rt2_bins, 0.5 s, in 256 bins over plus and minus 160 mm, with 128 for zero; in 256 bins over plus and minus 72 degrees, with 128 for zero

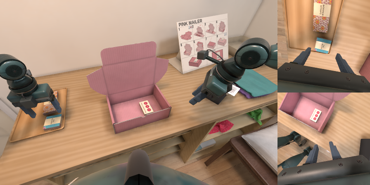R 438 -205 155, 17 33 -93, 87 -49 -1, 36. L 423 366 87, 0 0 -100, 27 -96 0, 83. Base. Head 0 45. Camera 111 0 504, 71 0 -70, 0 -100 0

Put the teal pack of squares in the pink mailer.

0 128 128 128 128 128 128 171 128 129 88 128 129 129 63 128 128 128 128 128
